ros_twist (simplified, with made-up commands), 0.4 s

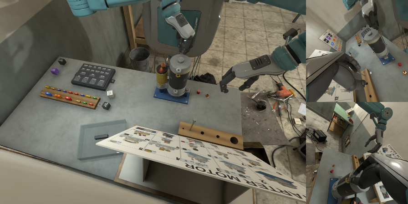R 341 59 252, 4 5 -100, 60 80 6, 0, tips 14 36 123, 16 56 125, 7 45 62. L 496 249 262, 0 0 -100, -24 97 0, 36, tips 15 -21 124, 24 -72 125, 6 -72 125. Base. Camera 847 83 668, -49 -16 -85, -26 97 -4

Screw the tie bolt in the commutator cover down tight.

right_twist: {linear: {x: 0.001, y: -0.001, z: 0.002}, angular: {x: 0.01, y: 0.00, z: -0.43}}
right_gripper: {position: 0.000}
right_thumb: {thumb_x: 0.006, thumb_y: 0.002, thumb_z: 0.001}
right_index: {index_x: 0.000, index_y: 0.000, index_z: 0.000}
right_middle: {middle_x: 0.000, middle_y: 0.000, middle_z: 0.000}
left_twist: {linear: {x: 0.000, y: 0.000, z: 0.000}, angular: {x: 0.00, y: 0.00, z: 0.00}}
left_gripper: {position: 0.036}
left_thumb: {thumb_x: 0.000, thumb_y: 0.000, thumb_z: 0.000}
left_index: {index_x: 0.000, index_y: 0.000, index_z: 0.000}
left_middle: {middle_x: 0.000, middle_y: 0.000, middle_z: 0.000}
cmd_vel: {linear: {x: 0.000, y: 0.000}, angular: {z: 0.000}}
